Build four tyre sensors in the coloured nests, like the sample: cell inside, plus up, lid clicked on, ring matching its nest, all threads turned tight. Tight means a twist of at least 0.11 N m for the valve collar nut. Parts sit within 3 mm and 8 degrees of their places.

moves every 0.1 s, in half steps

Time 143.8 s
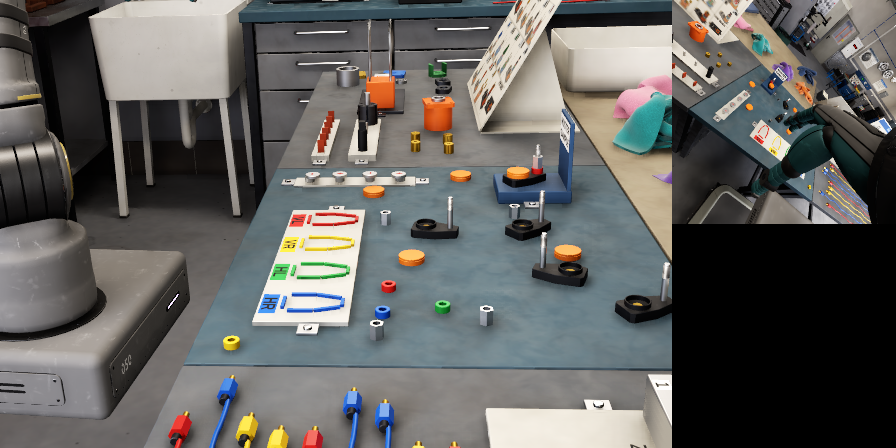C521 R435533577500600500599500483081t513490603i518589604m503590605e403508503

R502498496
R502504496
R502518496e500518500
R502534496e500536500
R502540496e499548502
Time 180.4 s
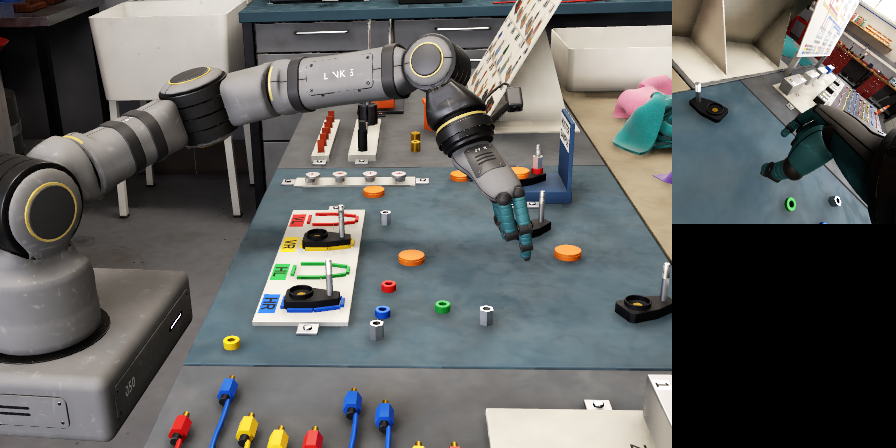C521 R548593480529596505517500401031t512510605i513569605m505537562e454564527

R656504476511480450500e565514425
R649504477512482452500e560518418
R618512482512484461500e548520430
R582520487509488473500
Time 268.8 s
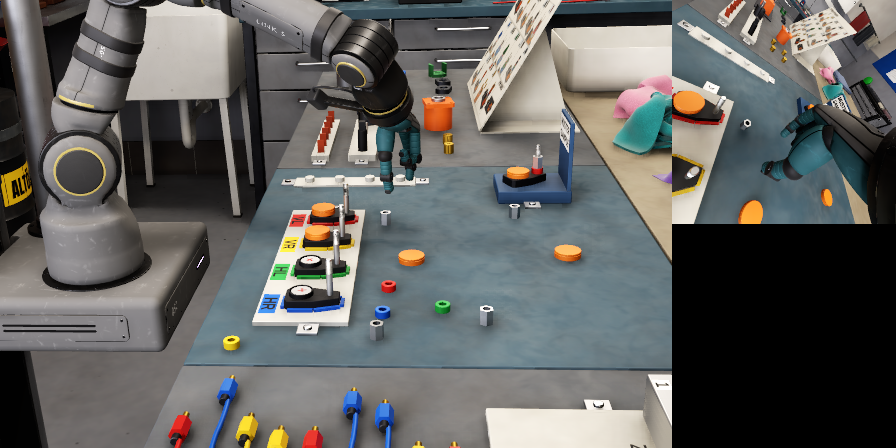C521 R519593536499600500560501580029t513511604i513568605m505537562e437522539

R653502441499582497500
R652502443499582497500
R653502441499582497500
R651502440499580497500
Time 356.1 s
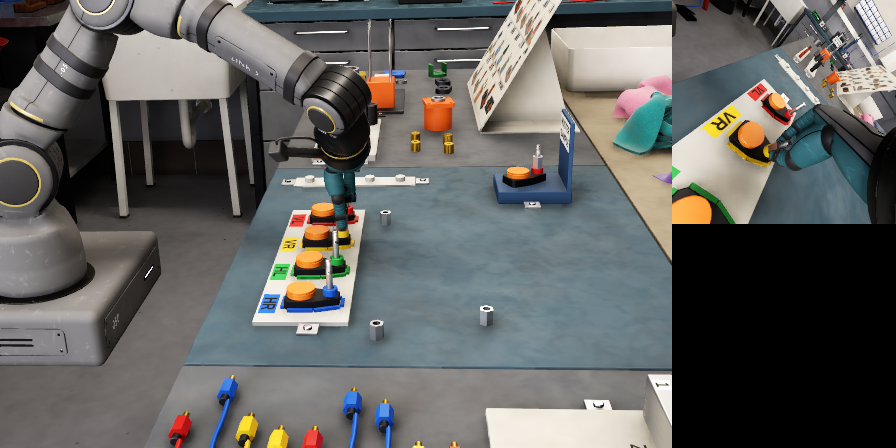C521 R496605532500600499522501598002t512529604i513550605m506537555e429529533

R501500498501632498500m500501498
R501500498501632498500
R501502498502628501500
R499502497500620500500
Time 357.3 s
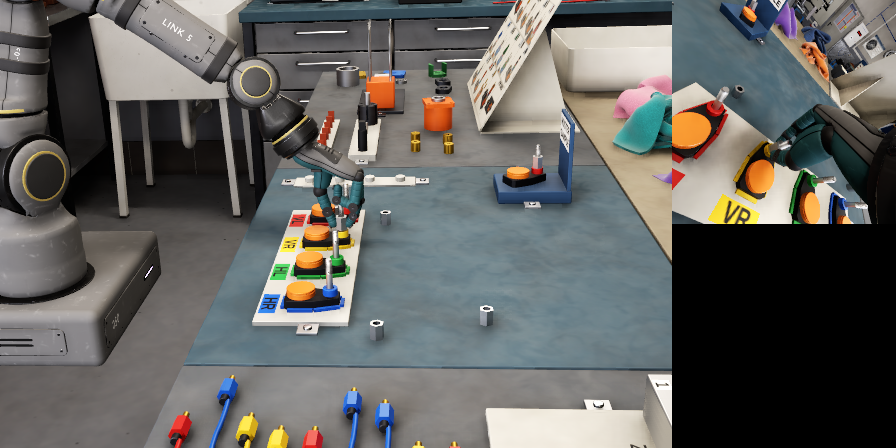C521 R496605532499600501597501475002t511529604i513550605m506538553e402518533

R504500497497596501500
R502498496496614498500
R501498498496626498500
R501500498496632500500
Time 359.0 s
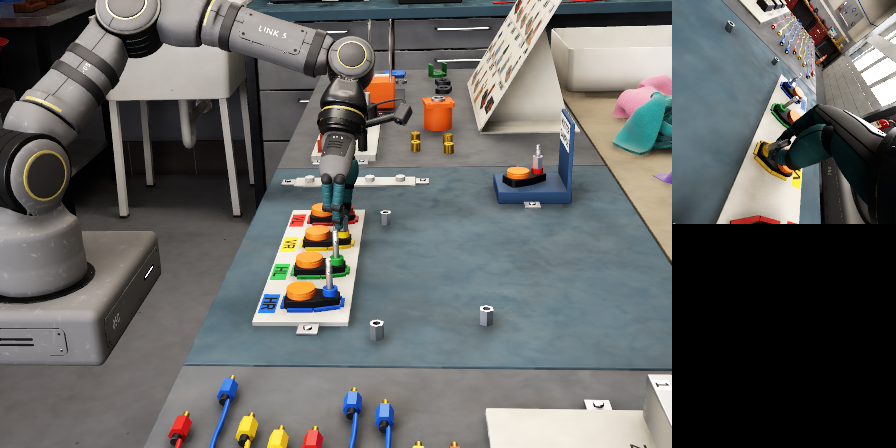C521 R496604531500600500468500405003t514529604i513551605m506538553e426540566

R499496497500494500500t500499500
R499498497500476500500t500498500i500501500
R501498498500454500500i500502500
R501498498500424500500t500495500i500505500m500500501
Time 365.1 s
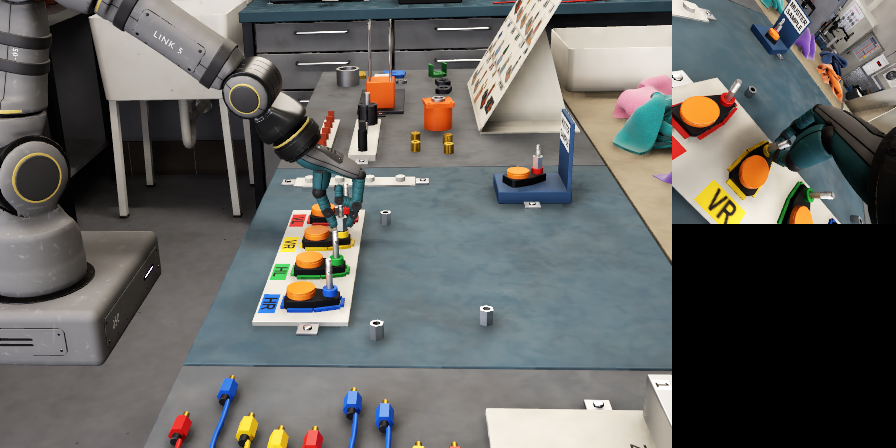C521 R496605531500600501600500500002t512529604i514550606m505538553e403518532

R502502501500550500500
R502502501497560501500e503504544
R501502498497578501500
R501500498496598500500e514526622
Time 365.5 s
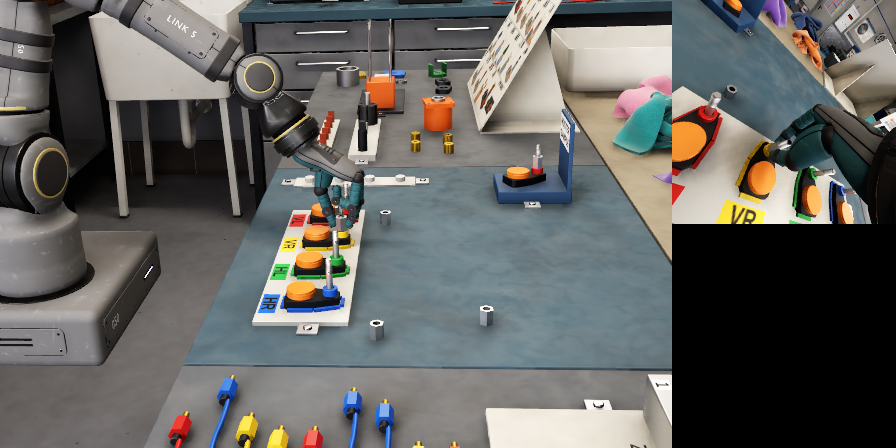C521 R496605531499600502592501462002t513529604i514550606m505538553e403518537

R501500498496616500500
R501500498496626500500
R502500501496630500500
R502502501497630501500
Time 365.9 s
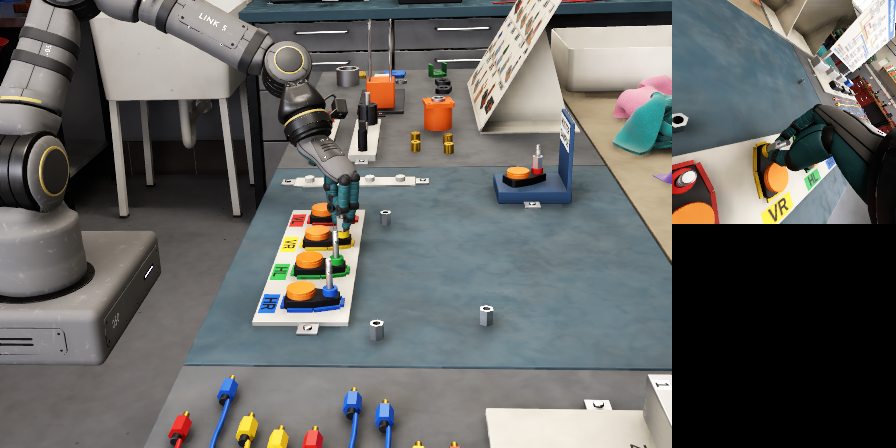C521 R496604531500600501543500410003t513528604i514549606m505538553e408527560

R499502502497628501500
R499502502499618502500
R499502502499598502500
R500502500501570503500
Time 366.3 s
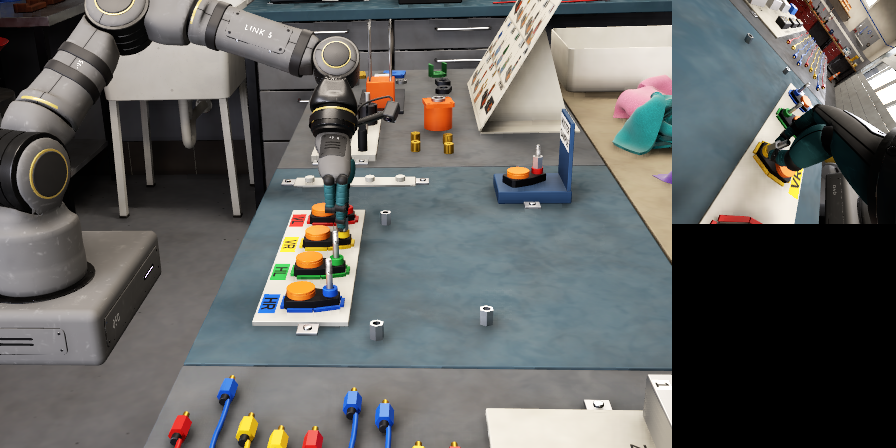C521 R496604531501600500478500402003t513528604i514549606m505538553e421540570

R500502500501538503500
hold
hold
R500502500499500502500
hold
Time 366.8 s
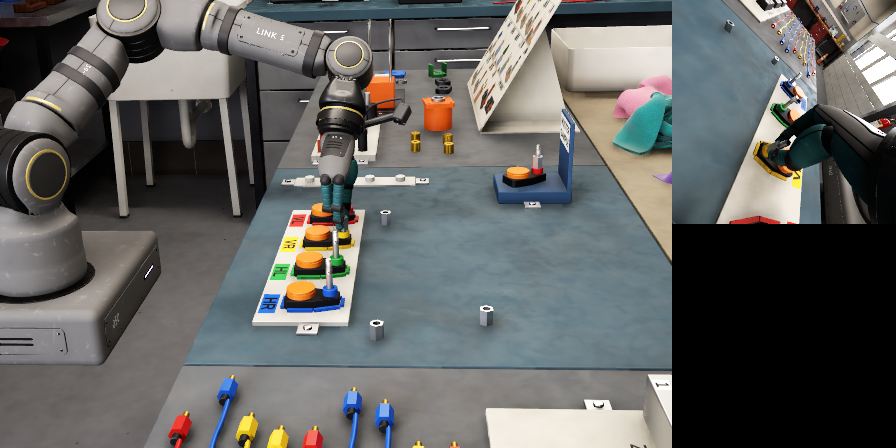C521 R496605531501600500467501406003t514528604i514549606m505538553e425542569

Rt503513496i501487495
R501500498t501505499i500495499
R501498498t500499500i500501500
R501496498499498502500i501501500
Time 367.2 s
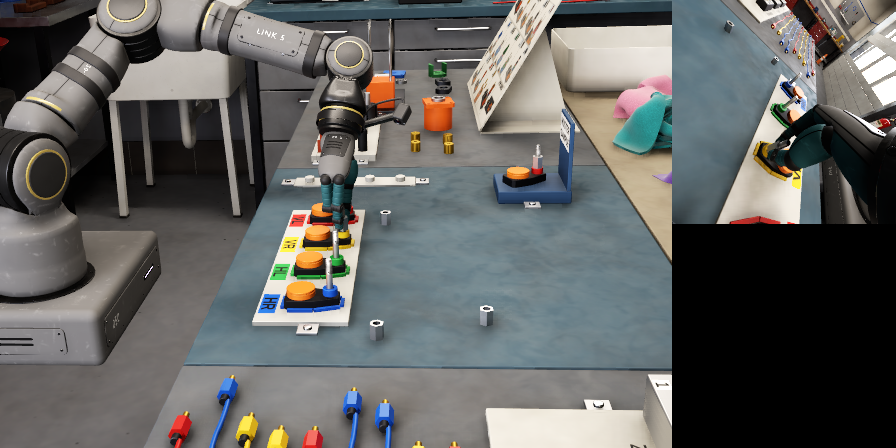C521 R496604531501600500467500405004t514527605i514550606m505538553e425543569

R501498498499494502500t500498500i501502500
R501498498499478502500t500498500i500502500
R501498498502456501500t500495500i500506500m500500501
R501498498500428500500t499495500i499506500m500499504
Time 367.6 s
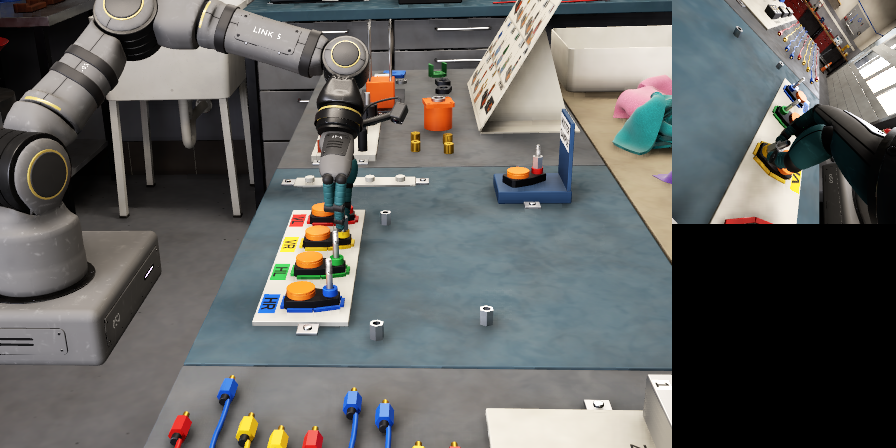C521 R496604531500600500478500402009t514524605i514553606m505538553e423541569

R501498498500402500500t499497500m500500505
R501498498500384500500m500500505
R500500500500374500500m500500505
R500500500500372500500m500500502
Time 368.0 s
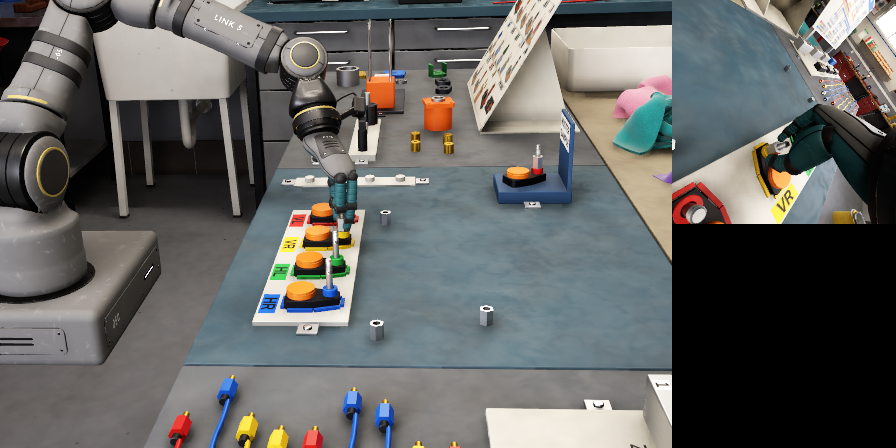C521 R496604531500600500540500408014t513521605i514558606m505537559e410529563

R500502500500372500500m500500502
R502502501500376500500i499499500m500500502
R502504501502382501500
R502500501501402498500
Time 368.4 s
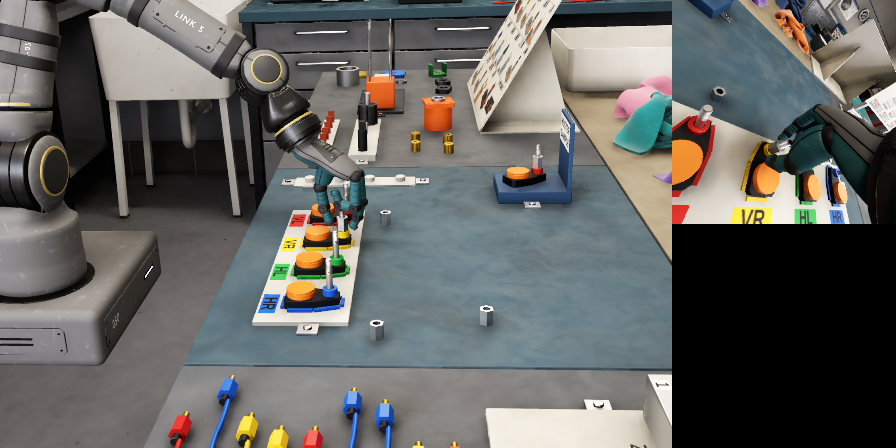C521 R496605531498600500592501460014t513521605i513558606m505537562e403519542

R504494497502424496500
R502494496501440498500
R502496496500448500500
R501498498500448500500
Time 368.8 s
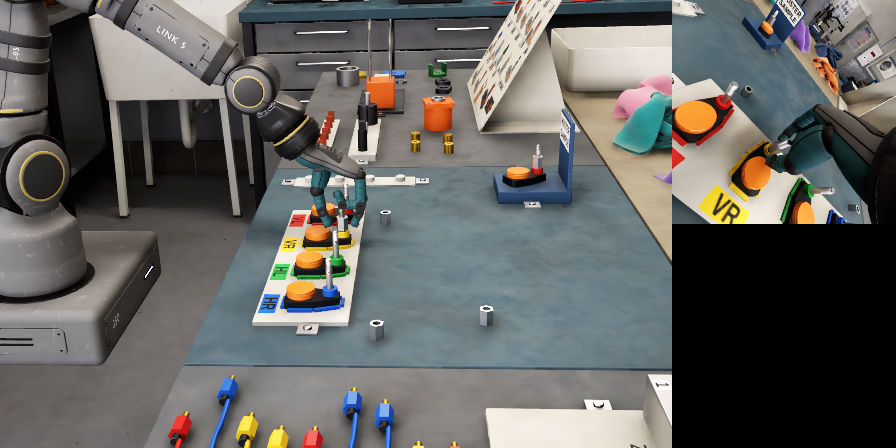C521 R496604531499600500600501500014t513521605i513557606m505537562e403518532

R503498499500442500500
R502500501500426500500
R502498501501408498500
R504498502503390499500
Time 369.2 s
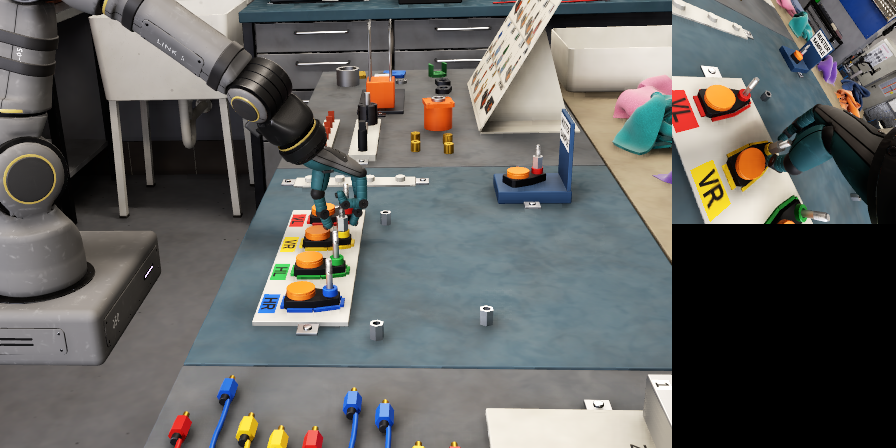C521 R496604531499600499592502539014t513521605i513557606m505537562e407518532

R504498502504378497500
R502498501503372499500e601542511
R500500500503368499500
R498500499502368501500
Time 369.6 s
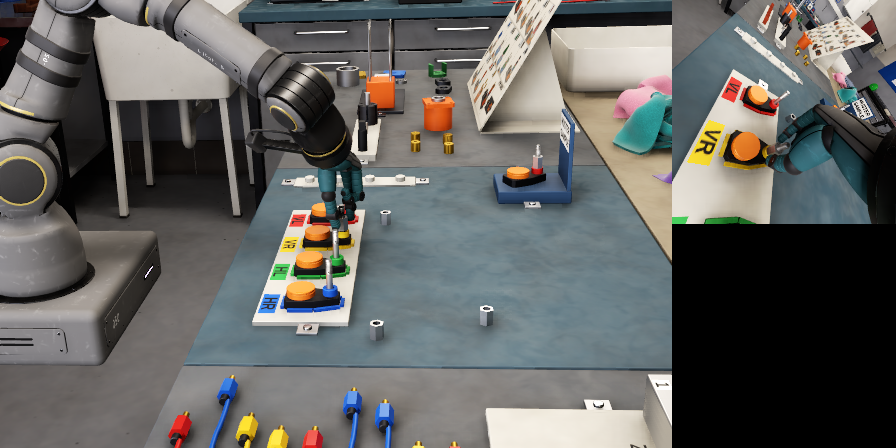C521 R496604532500600499542500591014t513521605i513557606m505537562e422524534

R498502499501368503500
R498502499499372502500
R499502497500378500500
R499502497500396500500e554556504
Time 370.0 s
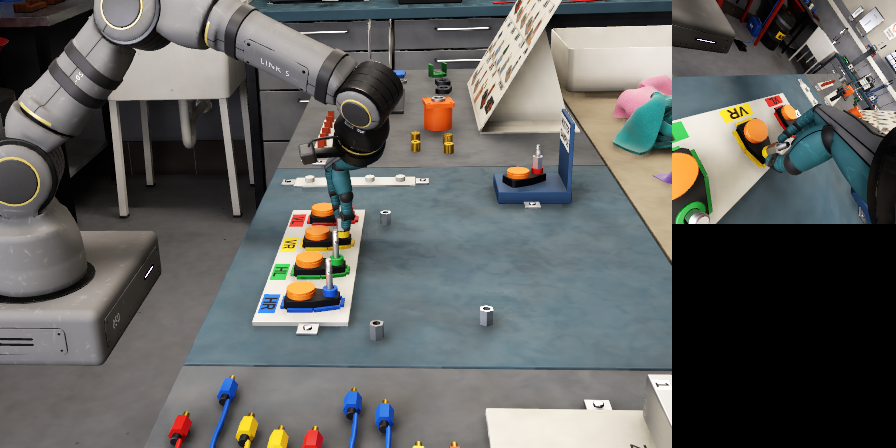C521 R496604532501600500467501594014t513521605i513557606m505537562e437535533

R499500497501418503500
R498500499499450502500
R498498499499476502500
R498500499500492500500
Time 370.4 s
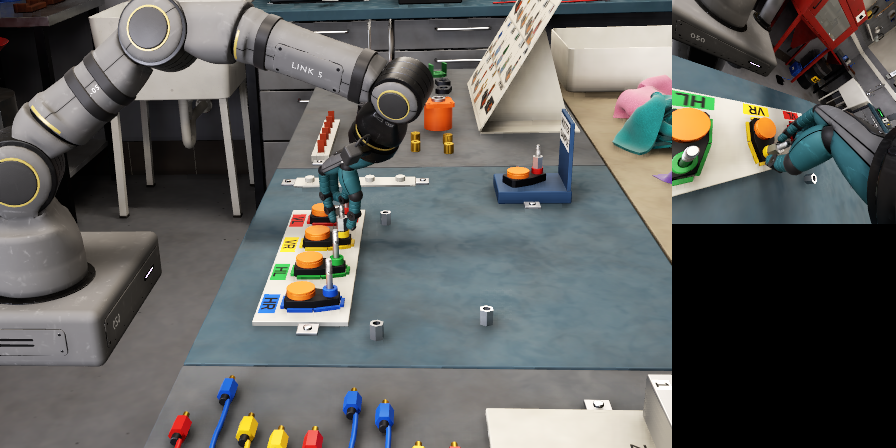C521 R496604532500600500435500576014t513521605i513557606m505537562e442541533

hold
R500500500
hold
Rt500506500i501492500
hold
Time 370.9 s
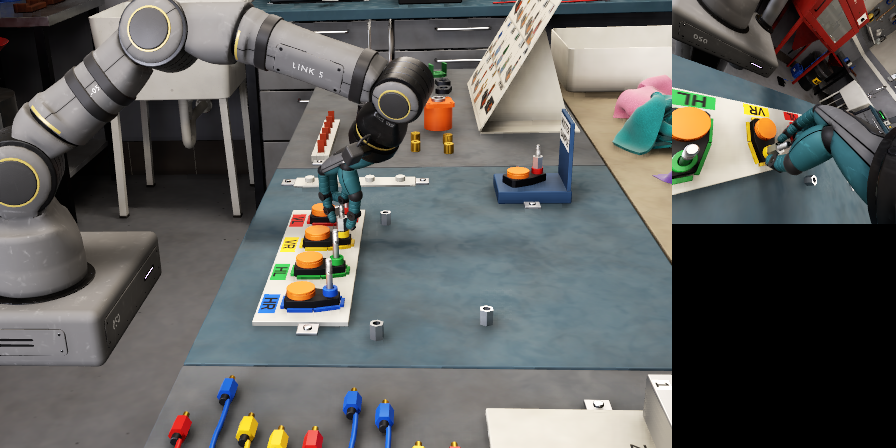C521 R496604532500600500434500575012t513522605i513556606m505537562e442541534

Ri501492499
Rt500505500i501492499
Rt500503499i500496499
Rt500509497i501490497m500500499
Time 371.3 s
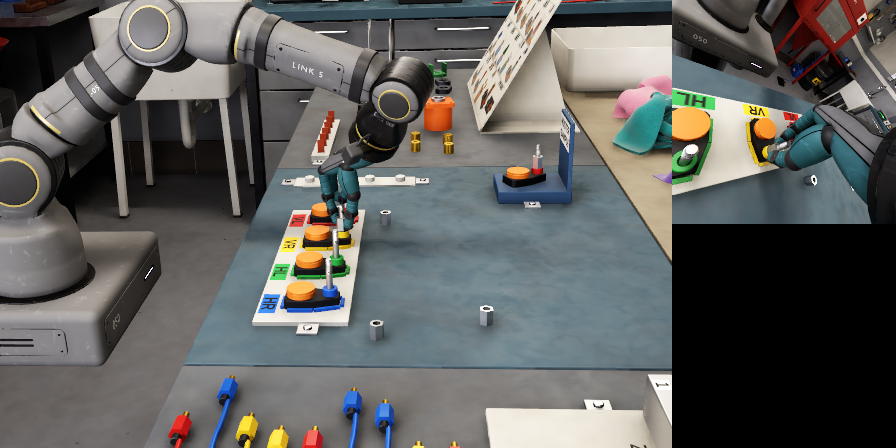C521 R496604532500600500434500575005t513526605i513549606m505537562e442541534

Rt501515495i502485494m500500497
Rt502517494i503483493
R501500498500510500500t502517494i503483493m500500497
R501504498500530500500m500500497
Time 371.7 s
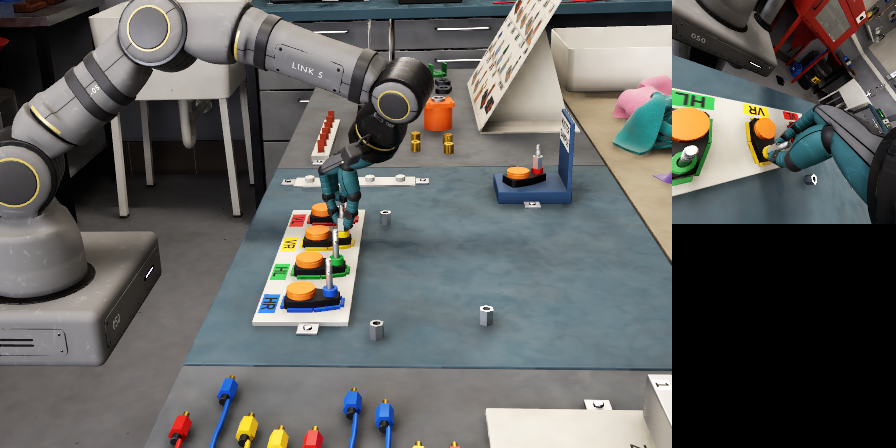C521 R496604532500600500437500577003t513527604i513548606m505537559e442541533

R501504498500560500500
R501504498500590500500m500500497
R501502498500614500500
R501502498500628500500e425434508
